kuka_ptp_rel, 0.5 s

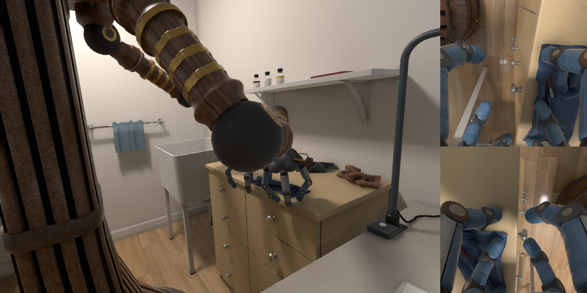R joints 74 42 -108 111 32 -92 -91, 551 -255 164, 11 -6 -99, -70 71 -12, 52, tips 0 -36 179, 35 0 179, 0 35 178, -35 0 179. L joints 21 60 -108 98 56 -76 -47, 529 -69 166, 1 -5 -100, 66 75 -3, 110, tips 0 64 179, 64 0 179, 0 -65 179, -64 0 179. Torso joints 464. Base. Camera 0 -781 494, 48 86 -18, 86 -50 -7

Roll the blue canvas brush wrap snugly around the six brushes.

R: GRIP(51.9)
R: SET_ring({ring_x -0.9, ring_y -0.8, ring_z 0.5})
L: PTP_REL {A1 0.68, A2 -0.82, A3 0.64, A4 0.24, A5 -1.01, A6 0.15, A7 2.94}
L: GRIP(114.6)
L: SET_thumb({thumb_x 0.0, thumb_y 1.3, thumb_z -0.8})
